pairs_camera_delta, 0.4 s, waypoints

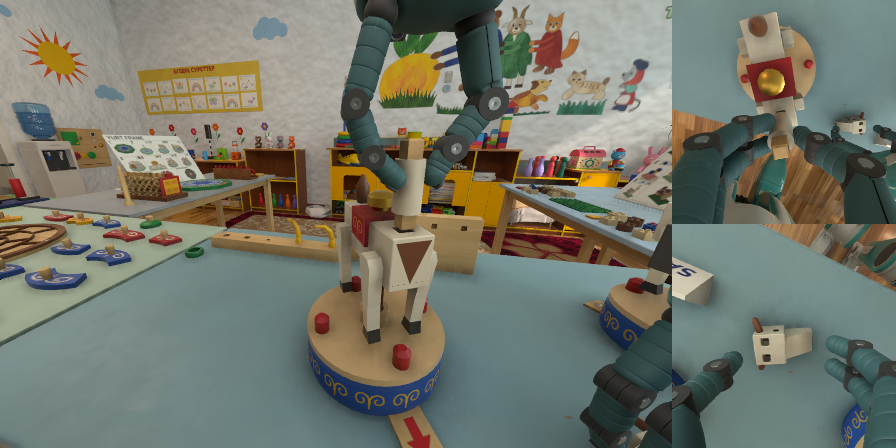R 228 139 155, 0 94 33, -98 7 -19, 74, tips 0 -46 146, 12 45 147, -12 45 147. L 57 -43 176, 1 95 32, 100 -1 0, 14, tips 0 15 145, 12 -15 146, -12 -16 146. Base. Head 25 19. Camera 239, 0 -94 -33

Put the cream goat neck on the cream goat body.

R: position x=+0 y=+0 z=+0 grip=+1 thumb thumb_x=+0 thumb_y=-1 thumb_z=+0 index index_x=+0 index_y=+1 index_z=+0 middle middle_x=+0 middle_y=+1 middle_z=+0 | L: position x=+0 y=+14 z=+5 grip=-14 thumb thumb_x=+0 thumb_y=-5 thumb_z=-2 index index_x=+0 index_y=+4 index_z=-1 middle middle_x=+0 middle_y=+4 middle_z=-1 | base forward=+0 left=+0 turn_left=+0.0
